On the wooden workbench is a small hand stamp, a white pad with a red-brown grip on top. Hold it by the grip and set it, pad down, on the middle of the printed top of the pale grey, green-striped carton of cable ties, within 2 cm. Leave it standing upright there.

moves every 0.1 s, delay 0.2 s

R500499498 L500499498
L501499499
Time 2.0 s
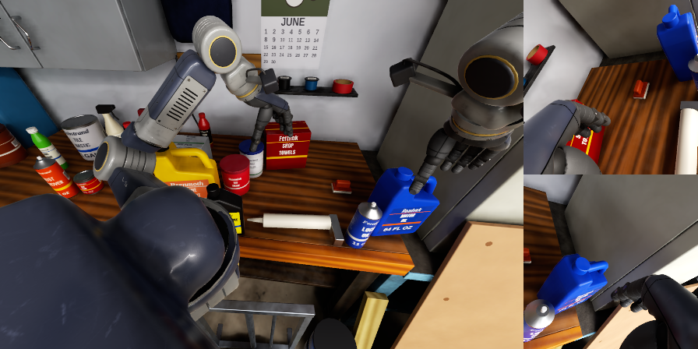C541 R579561320500600500578500562096t515488623i521606624m504606625r487607622l472604602e597536240 L508566359500600500421500438096t515512623i521394624m504394625r487393622l472396602e429565334

L505501501499499499500
L511504504497498498500e506499505
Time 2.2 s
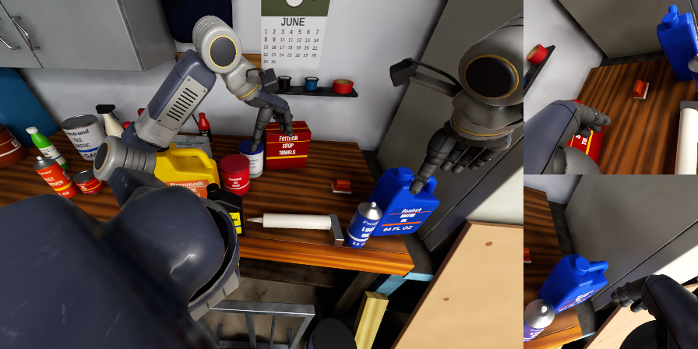C541 R579561320500600500578500562096t515488623i521606624m504606625r487607622l472604602e597536240 L508566359500600500421500438096t515512623i521394624m504394625r487393622l472396602e429565334

L519508509494496497500e509497508
L526512513492494497500e514497511
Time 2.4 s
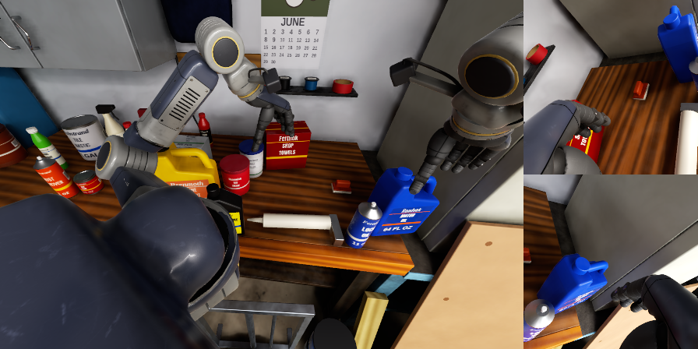C541 R579561320500600500578500562096t515488623i521606624m504606625r487607622l472604602e597536240 L511567361501600497422499437096t515512623i521394624m504394625r487393622l472396602e431564335

L533517516491493497500e519497514
R500500498 L539523519490491497500e522495515
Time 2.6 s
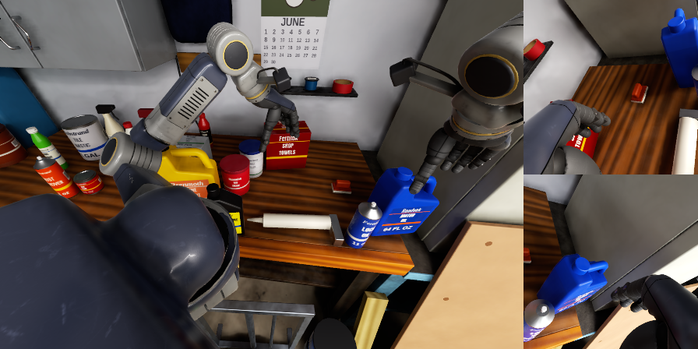C541 R579561320500600500578500562096t515488623i521606624m504606625r487607622l472604602e597536240 L517569364504600491425497434096t515512623i521394624m504394625r487393622l472396602e434564337

L543528521490489497500e526495516
L545534523491487498500e529494516
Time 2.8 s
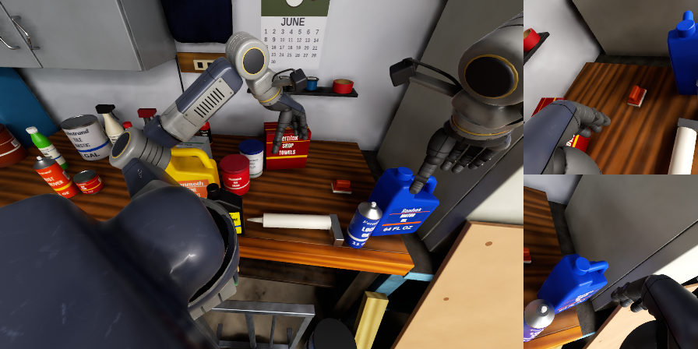C541 R579561320500600500578500562096t515488623i521606624m504606625r487607622l472604602e597536240 L526575368507598483430492429096t515512623i521394624m504394625r487393622l472396602e439562341

L546541525492485499500e530496515
L545545525494484500500e535496515
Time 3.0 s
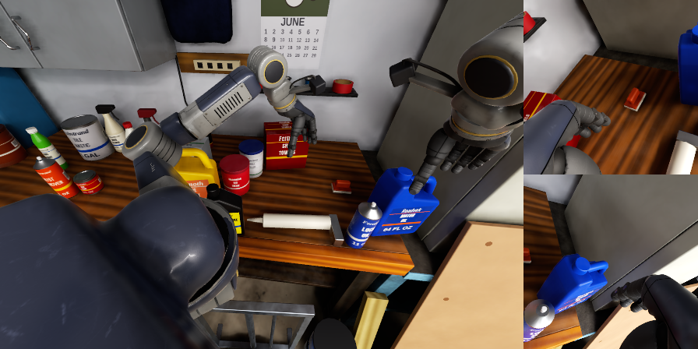C541 R579561320500600500578500562096t515488623i521606624m504606625r487607622l472604602e597536240 L536582373510597476437488424096t515512623i521394624m504394625r487393622l472396602e445561344

L543548526496484500500e537492513
L539549527500484501500e539492511
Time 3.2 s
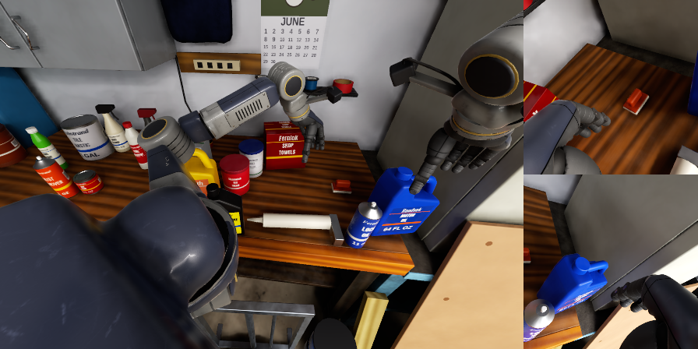C541 R579561320500600500578500562096t515488623i521606624m504606625r487607622l472604602e597536240 L546593379512595472446483418096t515512623i521394624m504394625r487393622l472396602e453560347

L534547528503484502500e541493509
L530543528506486501500e542493507
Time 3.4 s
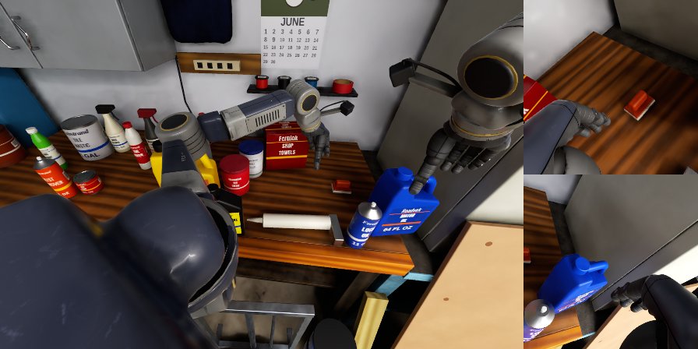C541 R579561320500600500578500562096t515488623i521606624m504606625r487607622l472604602e597536240 L555603385515595472457481412096t515512623i521394624m504394625r487393622l472396602e461558350

L526537527509488501500e541493504
L523529527510489500500e539493501
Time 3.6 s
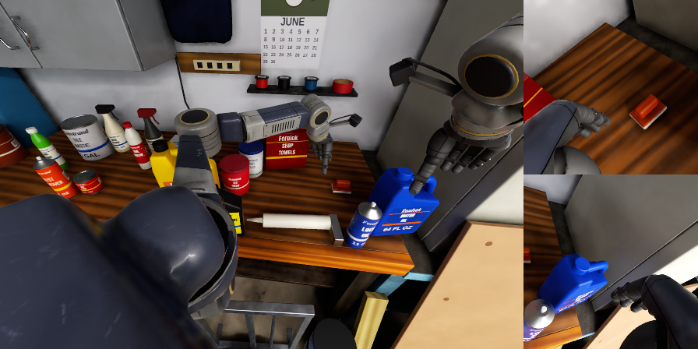C541 R579561320500600500578500562096t515488623i521606624m504606625r487607622l472604602e597536240 L562614392516596477467483407096t515512623i521394624m504394625r487393622l472396602e470557351

L521521526511492499500e537494499
L518513523512494499500e534496498
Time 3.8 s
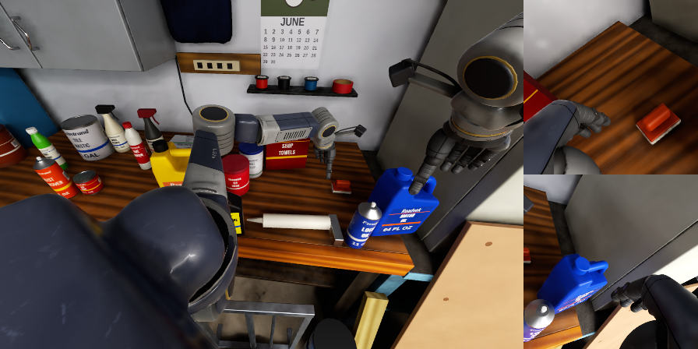C541 R579561320500600500578500562096t515488623i521606624m504606625r487607622l472604602e597536240 L566620397516597483473488405096t515512623i521394624m504394625r487393622l472396602e474556352

L516506520511496498500e529496497
L515502517510498498500e525497496
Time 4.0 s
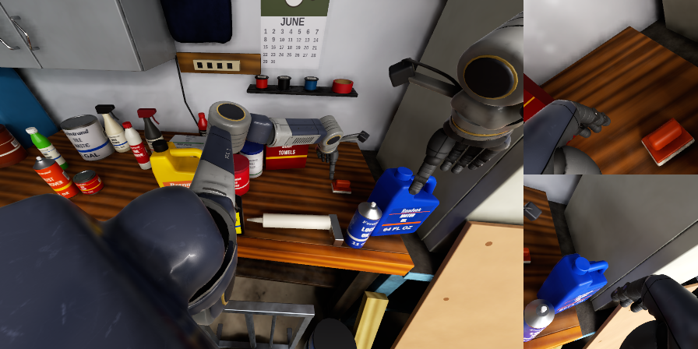C541 R579561320500600500578500562096t515488623i521606624m504606625r487607622l472604602e597536240 L570624403517598492478496403096t515512623i521394624m504394625r487393622l472396602e482554351

L512500512509498498500e520498496
L509498507506499499500e515501497
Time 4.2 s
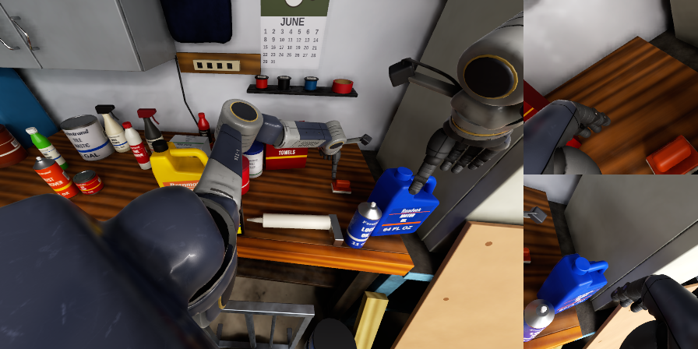C541 R579561320500600500578500562096t515488623i521606624m504606625r487607622l472604602e597536240 L575625409519598502480506402096t515512623i521394624m504394625r487393622l472396602e490553350

L505498504503500499500e510501498
L502499501502500499500
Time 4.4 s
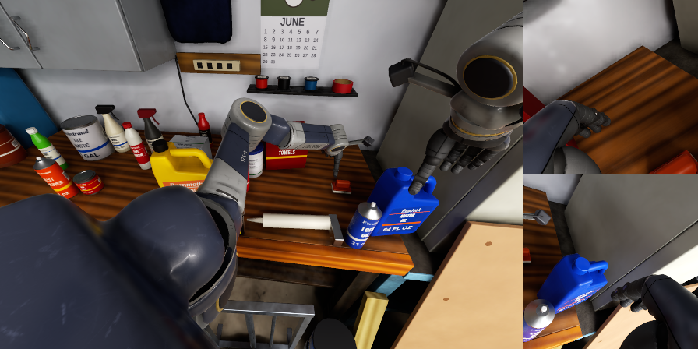C541 R579561320500600500578500562096t515488623i521606624m504606625r487607622l472604602e597536240 L577625411520598506481510402096t515512623i521394624m504394625r487393622l472396602e492552350

hold
hold
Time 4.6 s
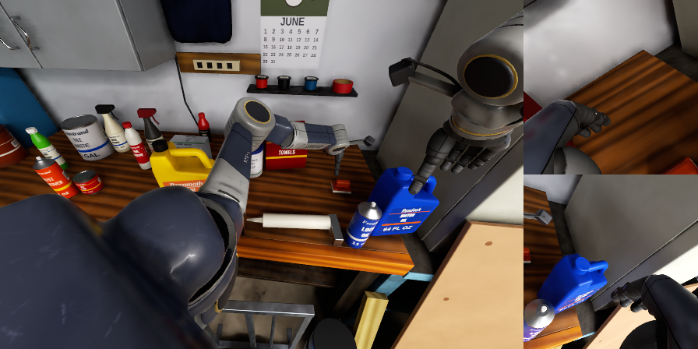C541 R579561320500600500578500562096t515488623i521606624m504606625r487607622l472604602e596536240 L578625413521597508481512402096t515512623i521394624m504394625r487393622l472396602e494552349

hold
hold
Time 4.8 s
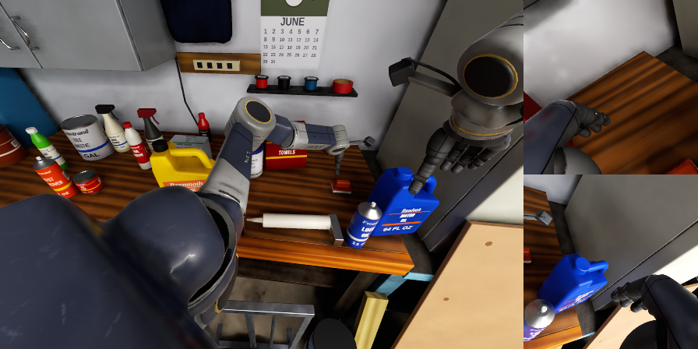C541 R579561320500600500578500562096t515488623i521606624m504606625r487607622l472604602e597536240 L578625413521597508481512403096t515512623i521394624m504394625r487393622l472396602e494552349

hold
L499498497
L499497496
hold
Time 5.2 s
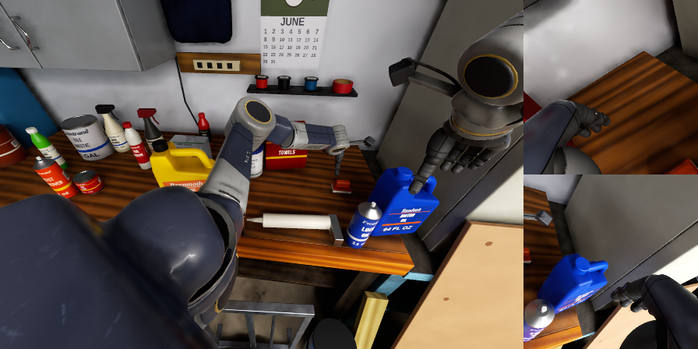C541 R579561320500600500578500562096t515488623i521606624m504606625r487607622l472604602e597536240 L578625412521597508481512403096t515512623i521394624m504394625r487393622l472396602e494551349

hold
L500500498t500499500i500501500m500501500r500501500
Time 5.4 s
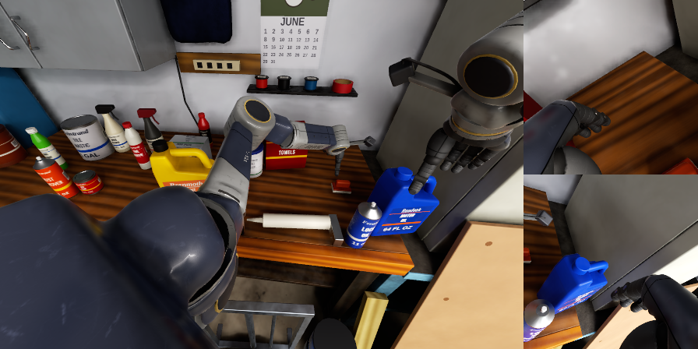C541 R579561320500600500578500562096t515488623i521606624m504606625r487607622l472604602e597536240 L578625412521597508481512403096t515512623i521394624m504394625r487393622l472396602e494551349

L506505495499500496500t500491501i500509501m500509500r500509500l500507504
L513511493498501491500t500489501i500513501m500512500r500512500l500509505
L517515492498502488500t500485501i500514501m500512500r500512500l500509504
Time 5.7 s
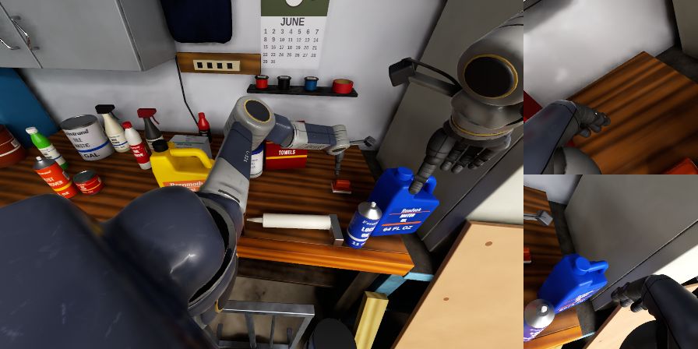C541 R579561320500600500578500562096t515488623i521606624m504606625r487607622l472604602e597536240 L578625412521597508481512403096t515512623i521395624m504394625r487393622l472396602e494551350

L517516492498501486500t500487500i500512500m500512500r500512500l501510504
L516522491498501487500t500487500i500512500m500512500r500512500l501508503
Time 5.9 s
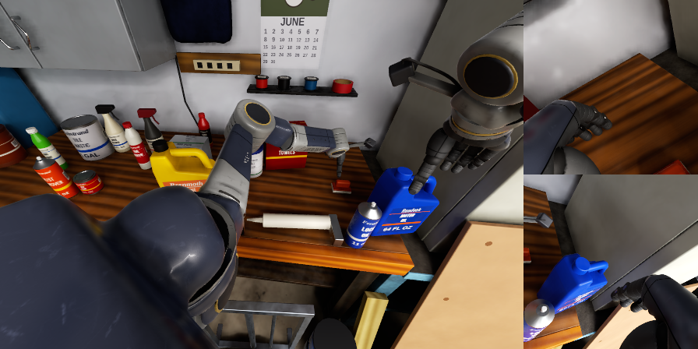C541 R579561320500600500578500562096t515488623i521606624m504606625r487607622l472604602e597536240 L581627411527596506481512402088t515505624i521403625m504401625r488401622l472401605e494554350

L514527492498501490500t500487500i500511500m500512500r500512500l500513502e508525500
L509529494499501494500t500488500i500512500m500512500r500512500l500513501e512523498
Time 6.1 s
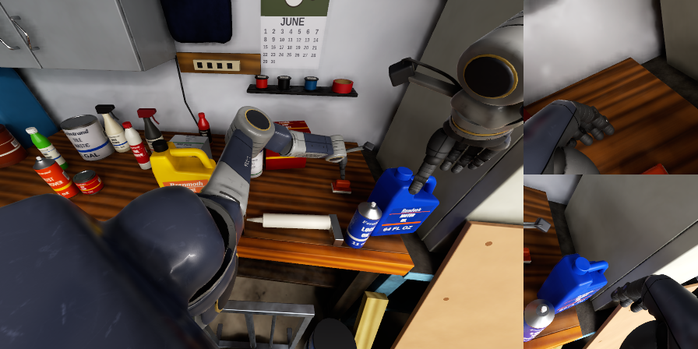C541 R579561320500600500578500562096t515488623i521606624m504606625r487607622l472604602e597536240 L585631409537593504482512402072t515496624i521411626m504408625r488408622l472406607e494558350

L504528496t500497500i500501500m500501500r500506500l500507499
L501522497t501486498i500507499m500504499r500506500l500504499
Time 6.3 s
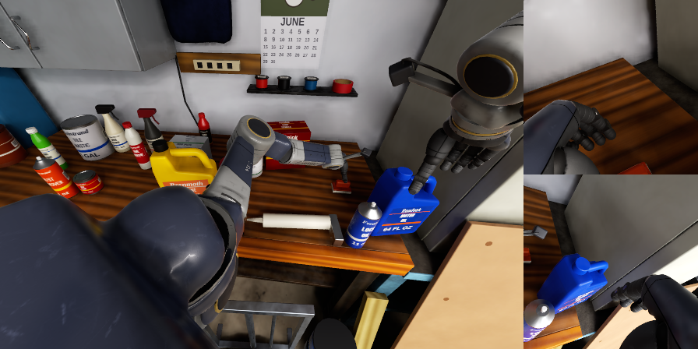C541 R579561320500600500578500562096t515488623i521606624m504606625r487607622l472604602e597536240 L590639408545589502482512402054t515487624i521420626m504418625r488417622l473416610e496565350

L499515498t500498500i500503500m500505500r500504500l500502500
L498507498t500498500m500505500
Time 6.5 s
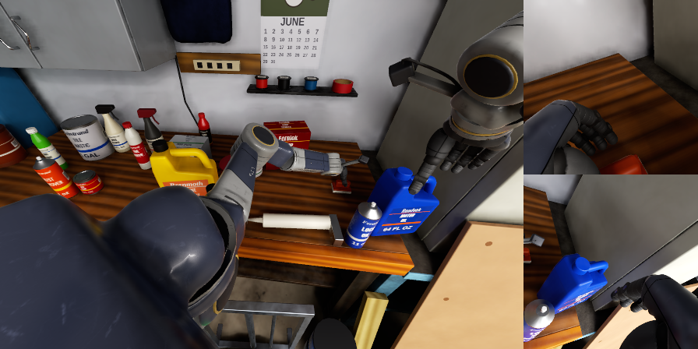C541 R579561320500600500578500562096t515488623i521606624m504606625r487607622l472604602e597536240 L590644407546589502481512402046t515483624i521423626m504421625r488422622l473421610e497568350

L499501498m500501500
Lm500501500l500501500
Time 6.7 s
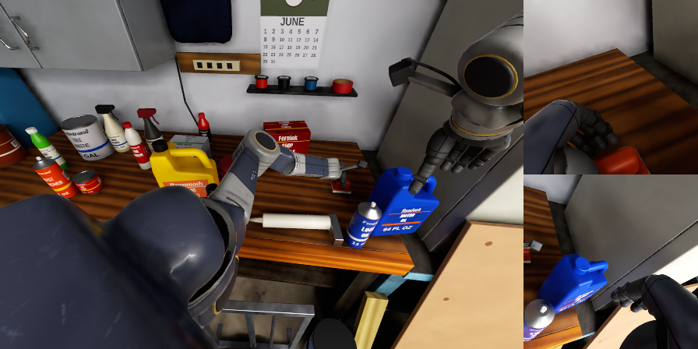C541 R579561320500600500578500562096t515488623i521606624m504606625r487607622l472604602e596536240 L590648407546589502482512402038t516478624i521426625m504424625r488425622l473423609e498571349

hold
Lt500497500i500505500m500504500r500504500l500503500
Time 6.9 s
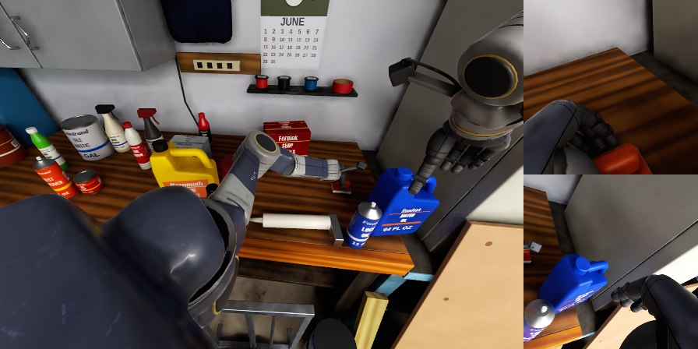C541 R579561320500600500578500562096t515488623i521606624m504606625r487607622l472604602e597536240 L590648407546589502482512402040t515480624i521426626m504424625r488426622l473423609e498571349

Lt500496500i500506500m500505500r500505500l500504500
Lt500496500i500506500m500505500r500505500l500504500
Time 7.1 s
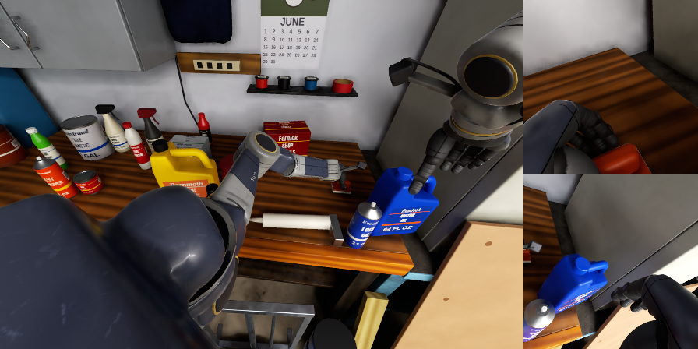C541 R579561320500600500578500562096t515488623i521606624m504606625r487607622l472604602e597536240 L590648407546589502482512402039t515480624i521426626m504425625r488426622l473424609e498571349

Lt500496500i500506500m500505500r500505500l500504500
Lt500496500i500506500m500505500r500505500l500505500
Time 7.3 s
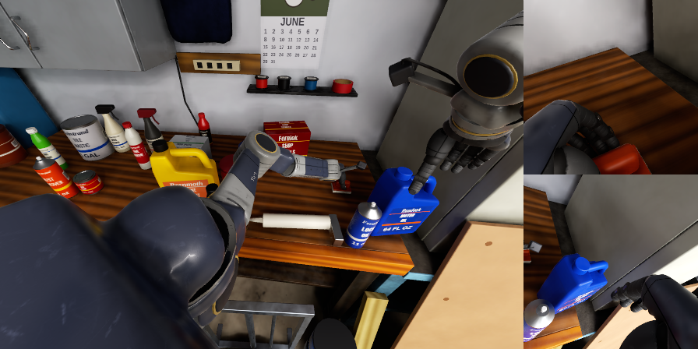C541 R579561320500600500578500562096t515488623i521606624m504606625r487607622l472604602e597536240 L590648407546589502482512402033t515478624i521431626m504429625r488430622l472427609e498571349

Li500506500m500505500r500505500l500505500
Lt499496500i500506500m500505500r500505500l500505500
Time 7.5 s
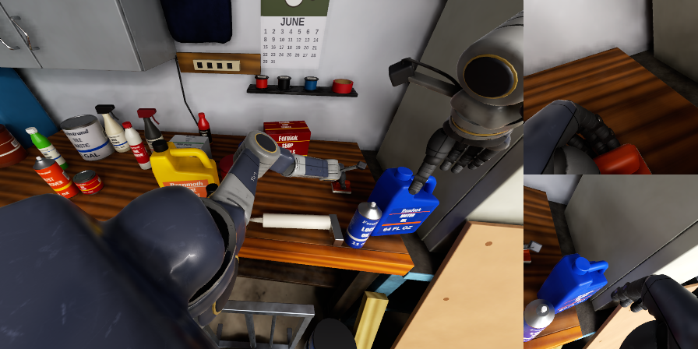C541 R579561320500600500578500562096t515488623i521606624m504606625r487607622l472604602e597536240 L590648407546589502482512402028t516476624i521434626m504432625r488432622l472429609e498571349

Lt499501500i500501499m500505500r500505500l500505500
Lm500505500r500505500l500506500
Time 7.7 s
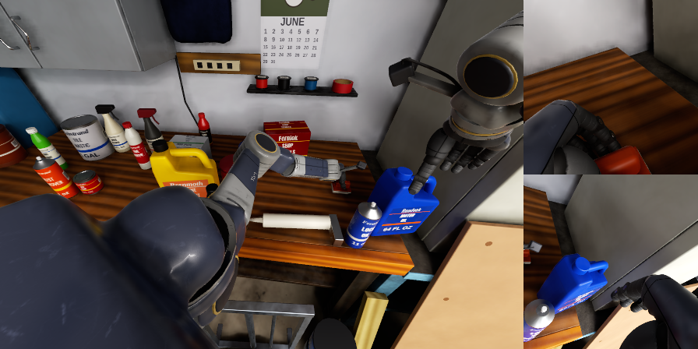C541 R579561320500600500578500562096t515488623i521606624m504606625r487607622l472604602e597536240 L590648407546589502482512402023t515474624i521437626m504435625r488436622l472433609e498571349

Li500500499m500505500r500505500l500506500
Lm500505500r500505500l500506500
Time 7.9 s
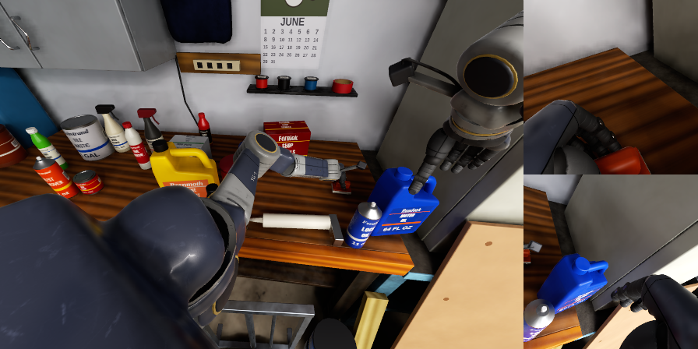C541 R579561320500600500578500562096t515488623i521606624m504606625r487607622l472604602e597536240 L590648407546589502482512402023t515475625i521437625m504438625r488439622l472436609e498571349

Lt501494499i500502500m500500499r500503500l500503500
Lt501487497i500505499m500500499
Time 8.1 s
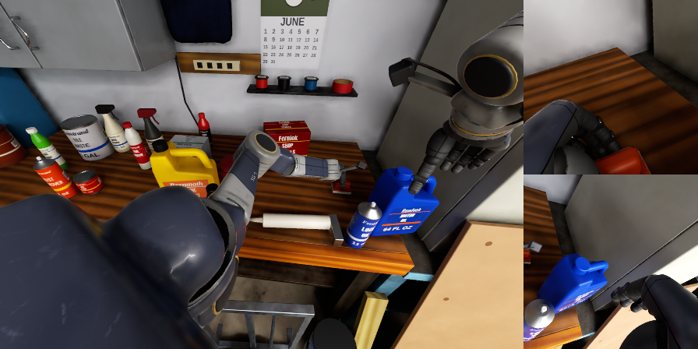C541 R579561320500600500578500562096t515488623i521606624m504606625r487607622l472604602e597536240 L590648407546589502482512402023t515476625i521437625m504440626r488442622l472440610e498571349

Lt501481495i500507498m500501498r500501499
L499498498m500503499
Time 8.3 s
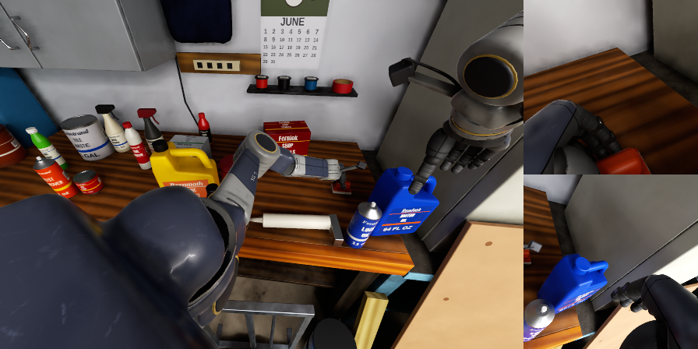C541 R579561320500600500578500562096t515488623i521606624m504606625r487607622l472604602e597536240 L590648407546589502482512402021t516475624i521438625m504440625r487442622l472441609e498571349

L499489498i499508497m500504498r500503499l500501500
L498477500i499509497
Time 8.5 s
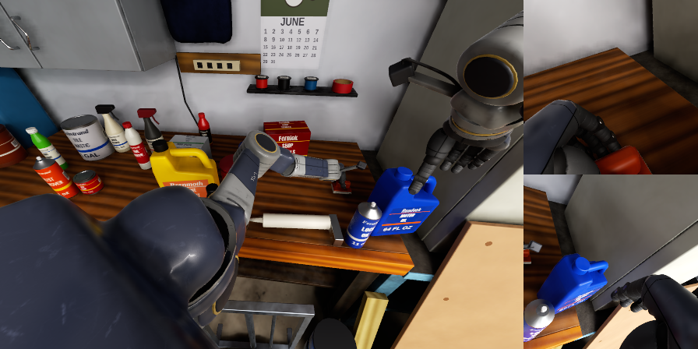C541 R579561320500600500578500562096t515488623i521606624m504606625r487607622l472604602e597536240 L590648407546589502482512402020t516473624i521438625m504439625r487442622l472441609e498571349

L495465503t500485496e494478503
L493456507m500504499e492474502
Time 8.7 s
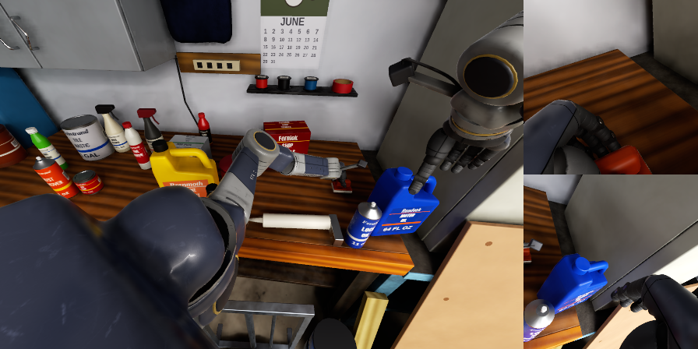C541 R579561320500600500578500562096t515488623i521606624m504606625r487607622l472604602e596536240 L590644408546589502482512402019t516473624i521438625m504440625r487442622l472442609e496568350

L489451511500498500500e489473501
L486451515500495500500e490476500
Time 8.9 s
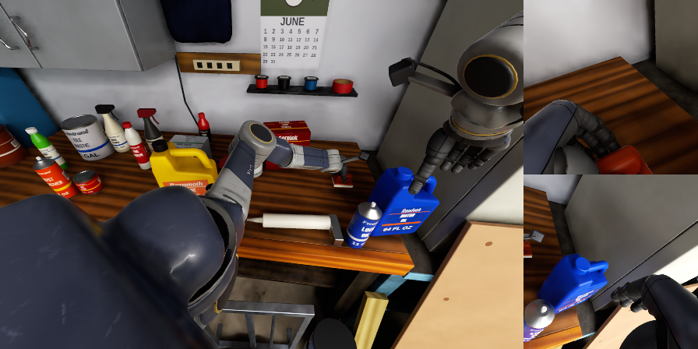C541 R579561320500600500578500562096t515488623i521606624m504606625r487607622l472604602e597536240 L588635410546589503482512402019t516473624i521438625m504440625r487442622l472442609e494562351

L484452518500493500500e490480499
L483453520500492500500e493481498
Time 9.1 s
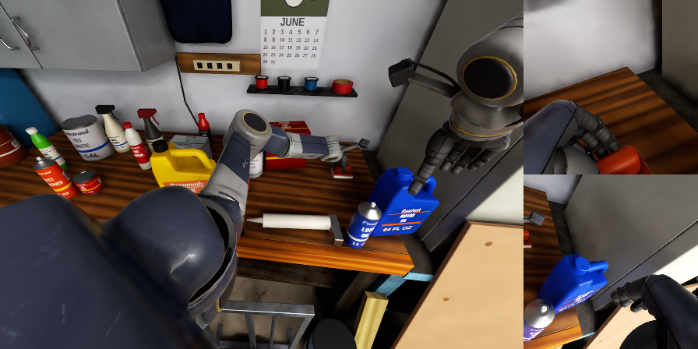C541 R579561320500600500578500562096t515488623i521606624m504606625r487607622l472604602e597536240 L586626412546589504484512402019t516473624i521438625m504440625r487442622l472442609e493558351

L480455522500491500500e496483498
L478456523500490500500t499484496r501503499
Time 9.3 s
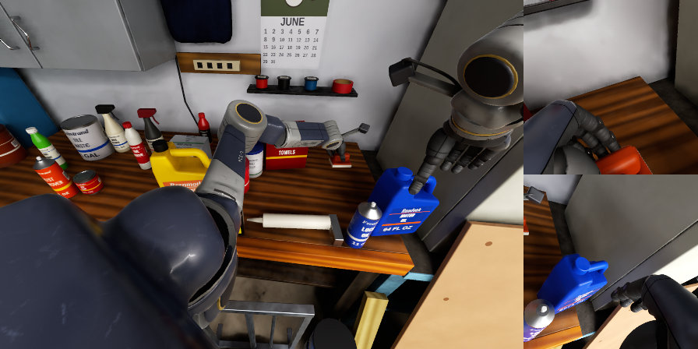C541 R579561320500600500578500562096t515488623i521606624m504606625r487607622l472604602e597536240 L583616417546589506490512401019t516473624i521438625m504440625r487442622l472442609e490553351

L474460524500489500500
L470464524500488500500e494497500
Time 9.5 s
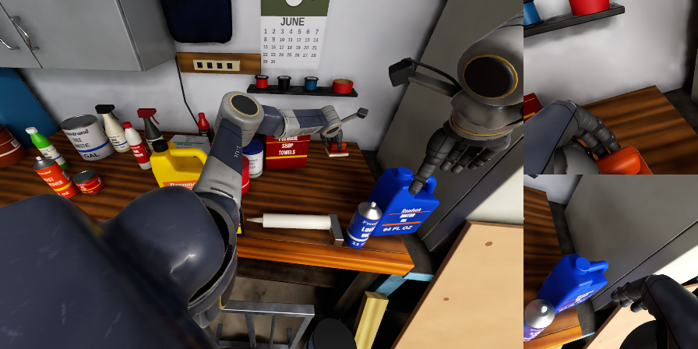C541 R579561320500600500578500562096t515488623i521606624m504606625r487607622l472604602e597536240 L577604424545589510499512401019t516473624i521438625m504440625r487442622l472442609e488547350

L466469525501488500500e491506502
L461475526501487500500e490511503
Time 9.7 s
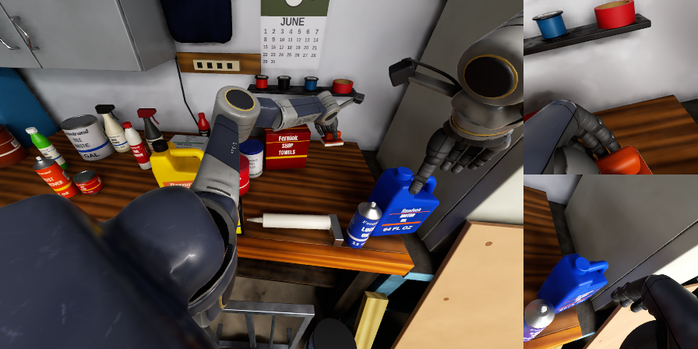C541 R579561320500600500578500562096t515488623i521606624m504606625r487607622l472604602e597536240 L570596430544589514508512401019t516473624i521438625m504440625r488442622l472442609e486546350

L457482525500486500500e491511503
L455487524500486500500t498485496e493507502
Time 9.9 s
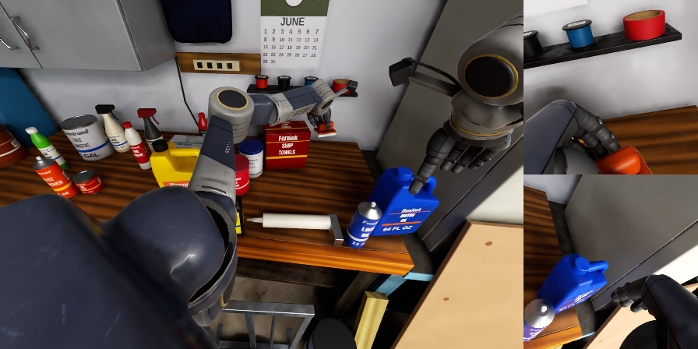C541 R579561320500600500578500562096t515488623i521606624m504606625r487607622l472604602e597536240 L562590437542589519518512402019t516473624i521438625m504440625r488442622l472442609e483548350

L454493523500486500500
L452496521500486500500
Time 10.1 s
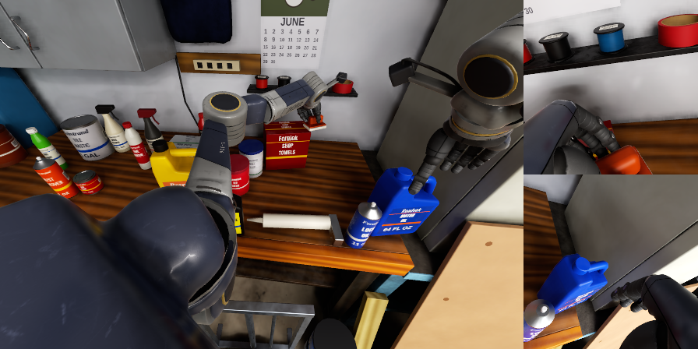C541 R579561320500600500578500562096t515488623i521606624m504606625r487607622l472604602e597536240 L552587443540589523529512405019t515473624i521438625m504440625r488442622l472442609e480549351

L452497518501486500500
L450499516501485500500
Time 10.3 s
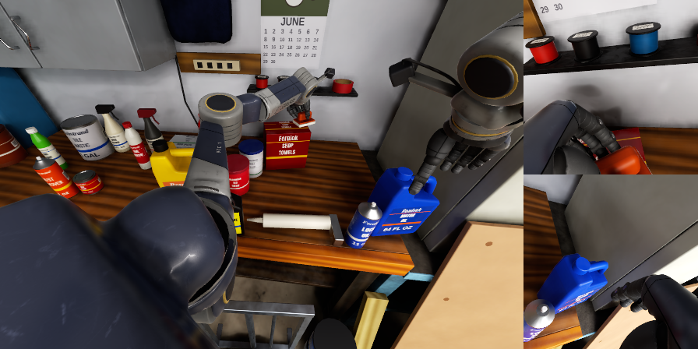C541 R579561320500600500578500562096t515488623i521606624m504606625r487607622l472604602e597536240 L544587447538589526536512408019t515473624i521438625m504440625r488442622l472442609e479549351

L449499513500485500500
L448499510500485500500
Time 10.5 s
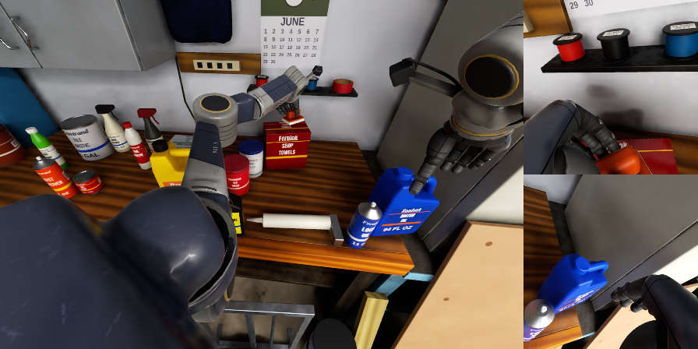C541 R579561320500600500578500562096t515488623i521606624m504606625r487607622l472604602e597536239 L530587453534588532549512414019t515473624i521438625m504440625r488442622l472442609e475550351

L448499508501486500500
L448500505500486501500
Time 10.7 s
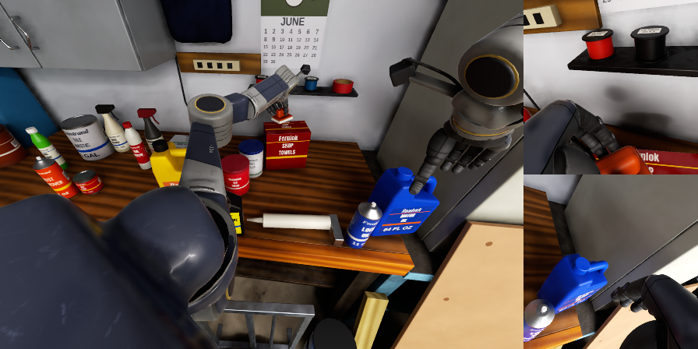C541 R579561320500600500578500562096t515488623i521606624m504606625r487607622l472604602e597536239 L518587456530588535559512420019t515473624i521438625m504440625r488442622l472442609e472550350

L447499503500486501500
L447499501500486500500
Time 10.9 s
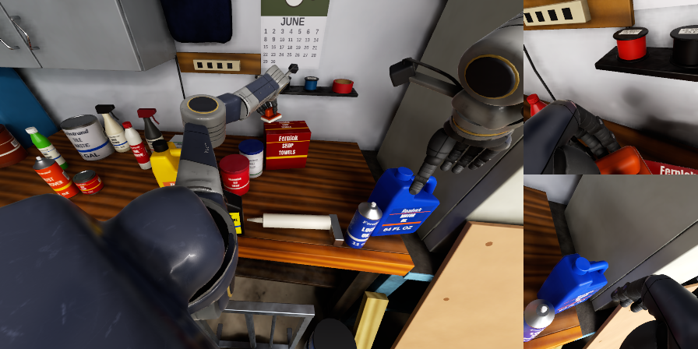C541 R579561320500600500578500562096t515488623i521606624m504606625r487607622l472604602e597536239 L506587458526589538567512427019t515473624i521438625m504440625r488442622l472442609e469550350

L447500499500486500500
L447500498501487500500
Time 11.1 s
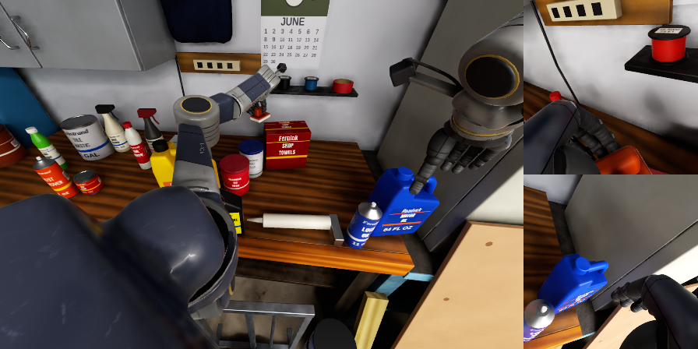C541 R579561320500600500578500562096t515488623i521606624m504606625r487607622l472604602e597536239 L497587458522589541573512432019t515473624i521438625m504440625r488442622l472442609e467550350

L447500497501488500500e486500498
L447500496500488500500e489498497
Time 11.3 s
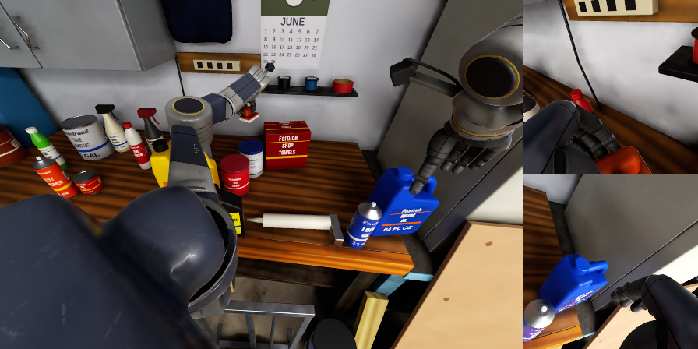C541 R579561320500600500578500562096t515488623i521606624m504606625r487607622l472604602e597536239 L485587459518589543580512441019t515473624i521438625m504440625r488442622l472442609e463550349

L447499495500488500500
L447499495500489500500
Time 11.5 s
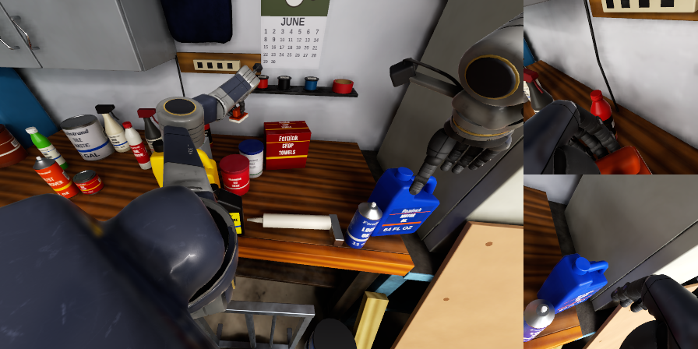C541 R579561320500600500578500562096t515488623i521606624m504606625r487607622l472604602e597536239 L470588458513588545586512450019t515473624i521438625m504440625r488442622l472442609e457550347

L447500495500490500500
L447500494500491500500
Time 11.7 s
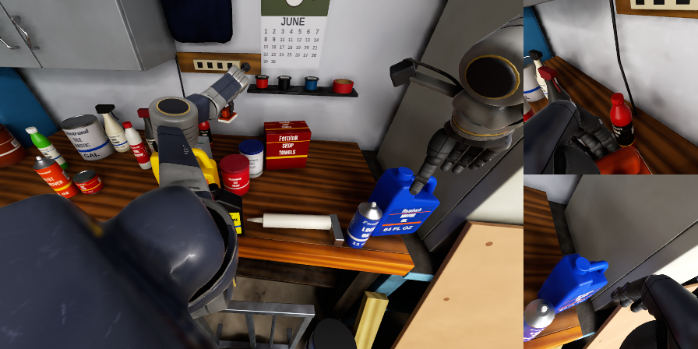C541 R579561320500600500578500562096t515488623i521606624m504606625r487607622l472604602e597536239 L458588458509588546590512458019t515473624i521438625m504440625r488442622l472442609e454550347

L446499493500492500500
L447499492500494501500
